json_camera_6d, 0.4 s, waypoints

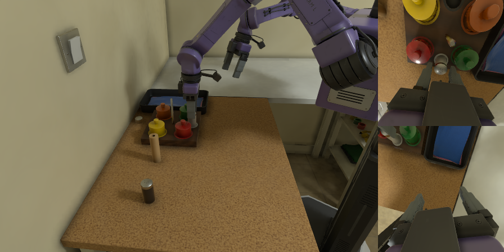R 178 -235 1025, -27 85 44, -31 -51 80, 92. L 11 -53 893, 2 84 54, 12 -54 83, 43. Base. Camera 532, -3 -84 -55
{"right": {"position": [0.178, -0.235, 1.025], "rotation": [-0.910, -0.082, -0.407, -0.312, -0.514, 0.799], "gripper": 0.092}, "left": {"position": [0.011, -0.053, 0.893], "rotation": [-0.992, -0.046, 0.115, 0.121, -0.543, 0.831], "gripper": 0.043}, "base": [0.000, 0.000, 0.000]}

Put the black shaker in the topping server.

{"right": {"position": [0.178, -0.235, 1.025], "rotation": [-0.910, -0.082, -0.407, -0.312, -0.514, 0.799], "gripper": 0.092}, "left": {"position": [0.010, -0.076, 0.854], "rotation": [-0.993, -0.044, 0.107, 0.114, -0.543, 0.832], "gripper": 0.043}, "base": [0.000, 0.000, -0.001]}
